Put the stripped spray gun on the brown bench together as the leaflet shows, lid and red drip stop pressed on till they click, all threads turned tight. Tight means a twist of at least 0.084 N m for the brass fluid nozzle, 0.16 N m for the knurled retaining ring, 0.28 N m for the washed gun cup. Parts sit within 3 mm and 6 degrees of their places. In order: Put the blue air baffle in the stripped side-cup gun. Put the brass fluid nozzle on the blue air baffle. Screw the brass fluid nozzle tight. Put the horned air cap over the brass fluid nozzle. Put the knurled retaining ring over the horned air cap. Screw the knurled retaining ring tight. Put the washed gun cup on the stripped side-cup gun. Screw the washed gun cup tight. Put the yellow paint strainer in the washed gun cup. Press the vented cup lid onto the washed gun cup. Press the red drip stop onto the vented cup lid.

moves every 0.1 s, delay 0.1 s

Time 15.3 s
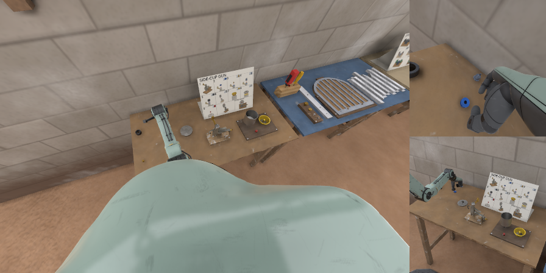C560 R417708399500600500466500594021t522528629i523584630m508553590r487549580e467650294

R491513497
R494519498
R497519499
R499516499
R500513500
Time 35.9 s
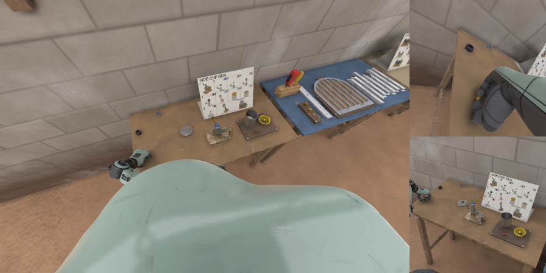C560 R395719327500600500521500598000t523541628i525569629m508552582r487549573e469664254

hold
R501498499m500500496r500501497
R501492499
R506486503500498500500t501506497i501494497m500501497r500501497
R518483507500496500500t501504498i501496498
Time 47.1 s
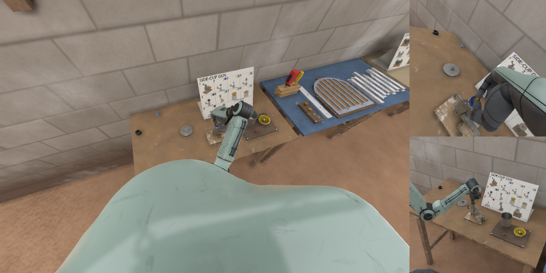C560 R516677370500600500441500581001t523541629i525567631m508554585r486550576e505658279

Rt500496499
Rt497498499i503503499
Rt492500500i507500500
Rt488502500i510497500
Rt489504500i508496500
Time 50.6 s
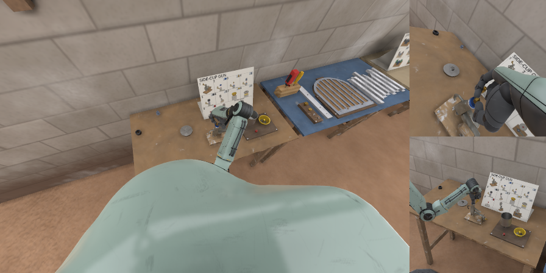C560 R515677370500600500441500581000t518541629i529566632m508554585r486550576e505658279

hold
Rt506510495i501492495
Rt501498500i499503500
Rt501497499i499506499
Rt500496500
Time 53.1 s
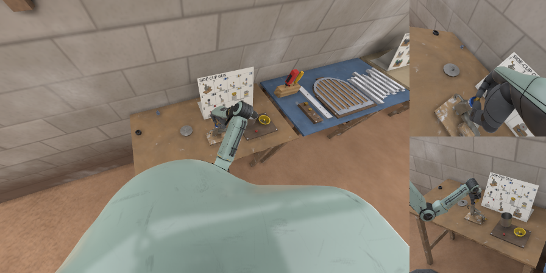C560 R515678370500600500441500581004t523539629i525570631m508554585r486550576e505659278

Rt493499500i506501500
Rt489502500i510497500
Rt489504500i509495500
Rt494505500i504494499
Rt501508499i498492498
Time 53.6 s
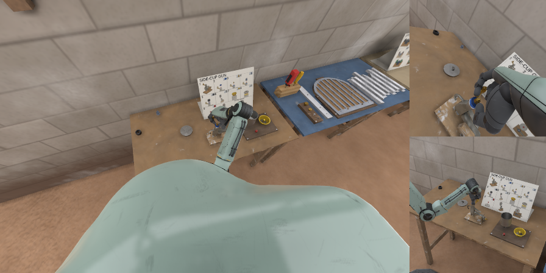C560 R515678370500600500441500581002t512540628i535569631m508554585r486550576e505659278

Rt507510498i494490496
Rt508511497i494490496
Rt508507498i495493497
Rt508507497
Rt509507496
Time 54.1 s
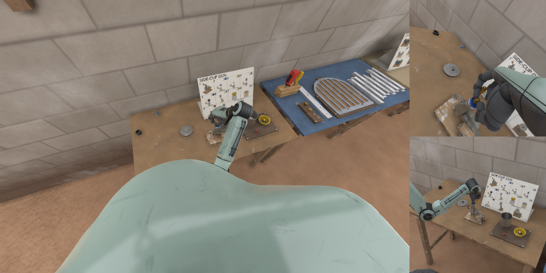C560 R515677370500600500441500581000t514543630i531565632m508554585r486550576e505659279

Rt508508495
Rt508509495i497492494
Rt508509494i496492494
hold
Rt507510495
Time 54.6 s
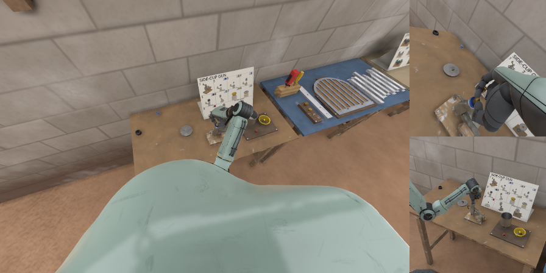C560 R515677370500600500441500581000t521541629i526567632m508554585r486550576e505658279

Ri501491495
Rt501497500i499503500
Rt501496500i499506500
Rt499496500i500505500
Rt495498500i504502500
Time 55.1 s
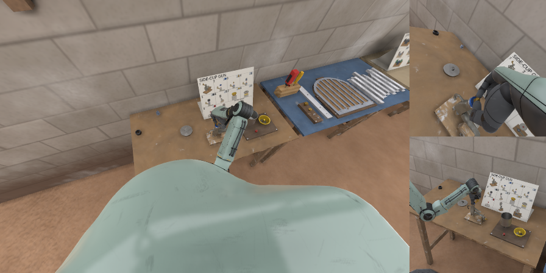C560 R515678370500600500441500581005t523538628i524571631m508554585r486550576e505659278

Rt490501500i509498499
Rt489504500i511496499
Rt492505500i507495500
Rt499507499i501493499
Rt505509498i495491497
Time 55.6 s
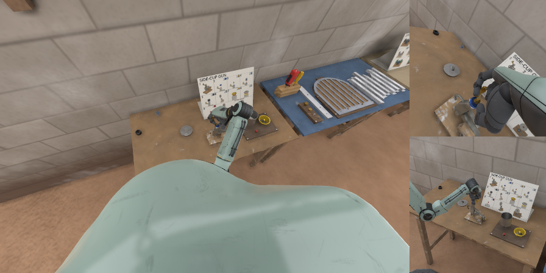C560 R515678370500600500441500581001t511541628i536568631m508554585r486550576e505659278

Rt508511497i493489495
Rt508507498i495493496
Rt508507498i496493496
Rt508507496
Rt508507496i496492495
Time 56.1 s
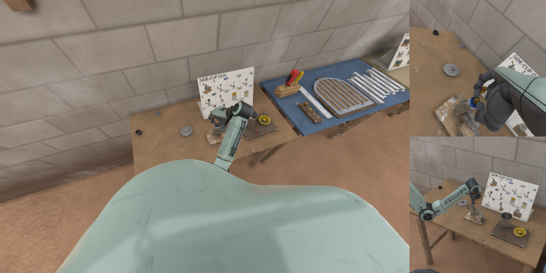C560 R515677370500600500441500581000t515543629i532565631m508554585r486550576e505658279

Rt509508495
Rt509508495i496492494
Rt508509495i496492495
Rt507510495
Rt506510496
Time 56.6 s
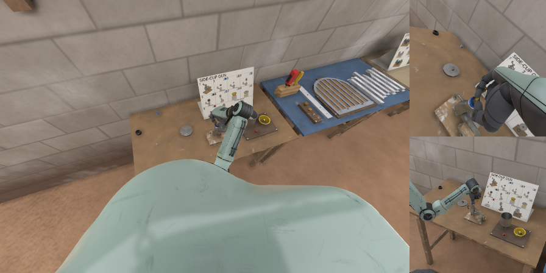C560 R515677370500600500441500581000t521541629i526567631m508554585r486550576e505658279

Rt502498500i500502499
Rt502497500i500505500
Rt501496500i500506500
Rt497498500i502503500
Rt492500500i507500500
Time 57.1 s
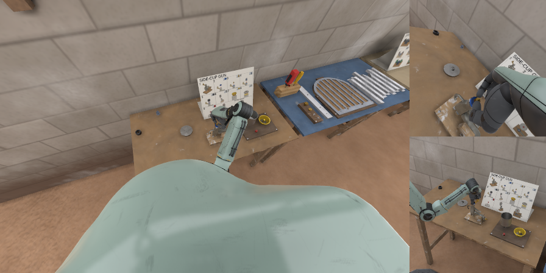C560 R515678370500600500441500581006t524537629i525572631m508554585r486550576e505659278

Rt488502500i510496500
Rt490504500i509495500
R500500500t495506500i503494499
Rt503509498i497492497
Rt508511497i494489495
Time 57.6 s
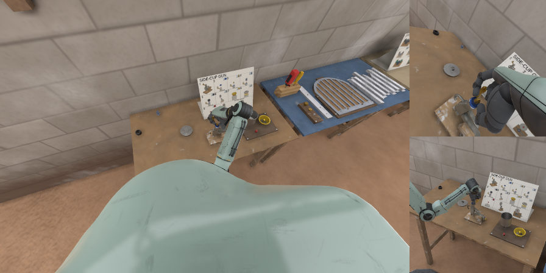C560 R515678370500600500441500581000t511542629i535566631m508554585r486550576e505659278

Rt509507498i495491496
hold
Rt508507497
Rt508507496i494493495
Rt509507496
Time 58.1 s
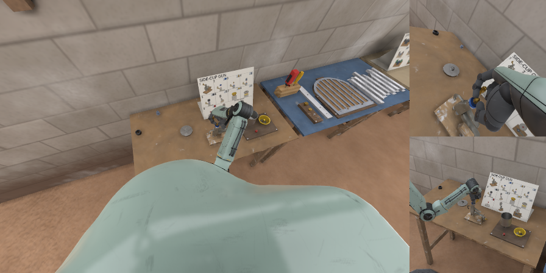C560 R515677370500600500441500581000t515543629i533564631m508554585r486550576e505658278

Rt510508495
Ri497492495
Rt508510495i497492495
hold
Rt502499500i498501500
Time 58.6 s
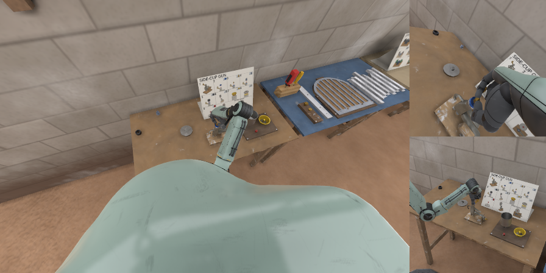C560 R515677370500600500441500581000t522541629i525567632m508554585r486550576e505659279

Rt502497500i500504500
Rt501496499i499505499
Rt499497499i501504499
Rt494499500i505501500
Rt490501500i510498500
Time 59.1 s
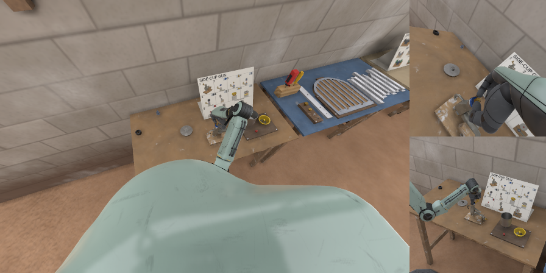C560 R515678370500600500441500581007t522537628i525572631m508554585r486550576e505659278

Rt488504500i510495500
Rt493505500i506495500
Rt500507499i500493498
Rt507510498i495490496
Rt508511497i493489495
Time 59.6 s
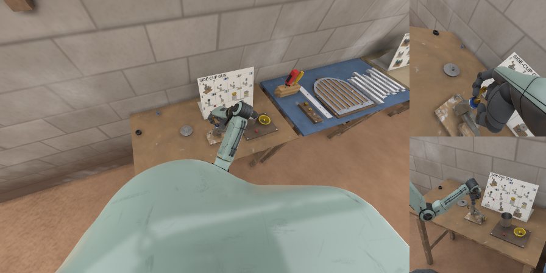C560 R515678370500600500441500581000t513544628i534564629m508554585r486550576e505659278

Rt508507498i495493497
hold
Rt509507496
Ri496493495
Rt508508495i495493494
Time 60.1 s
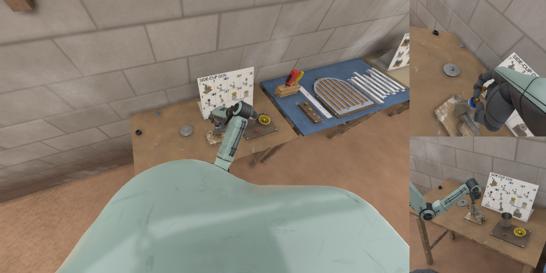C560 R516677370500600500441500581000t516542629i532565631m508554585r486550576e505658279

Rt508509495
Rt508509495i497492495
hold
Rt506510495
Rt502498500i499502500
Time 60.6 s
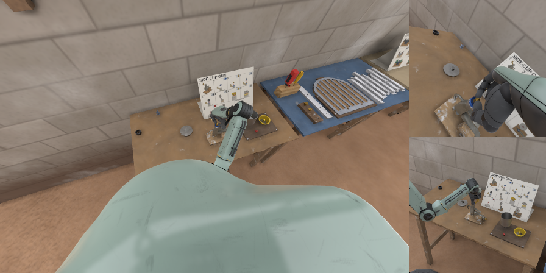C560 R515677370500600500441500581000t522541629i525567631m508554585r486550576e505659279

Rt502496500i499505500
Rt500496500i499505500
Rt496498500i503503500
Rt491500500i508499500
Rt488503500i510496500
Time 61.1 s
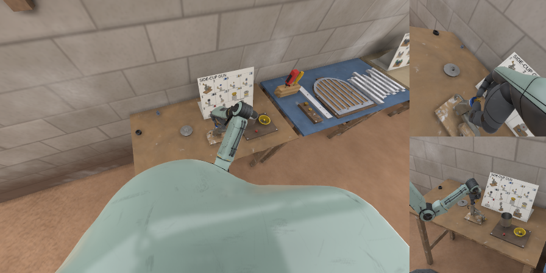C560 R515678370500600500441500581006t519537628i528572631m508554585r486550576e505659278

Rt491504500i508495500
Rt497506500i502494499
Rt504509498i496491497
Rt508511497i494489495
Rt508507498i495492496
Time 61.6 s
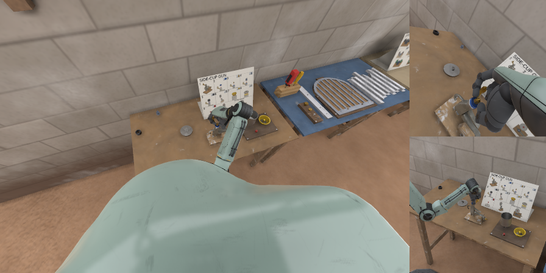C560 R515678370500600500441500581000t512544628i533564630m508554585r486550576e505659278

Rt508507498
Rt508507497
Rt509507496i495493495
hold
Rt509508495i495493494
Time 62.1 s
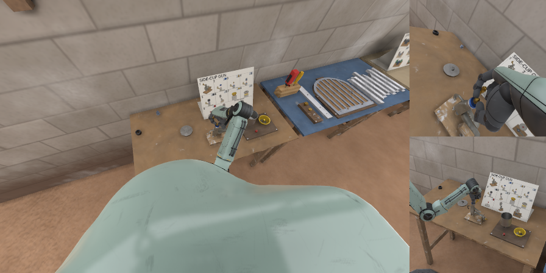C560 R516677370500600500441500581000t516542630i531565632m508554585r486550576e505658278

Rt508509495
Rt507510495i497492495
Rt506510495
Rt502498500i498501500
Rt502496500i500504500
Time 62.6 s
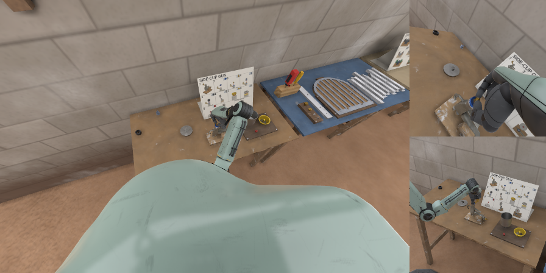C560 R515678370500600500441500581000t522541629i524567631m508554585r486550576e505659279

Rt501496500i499505500
Rt498498500i502504500
Rt493500500i506501500
Rt489502500i510497499
R500500500t489504500i509495499
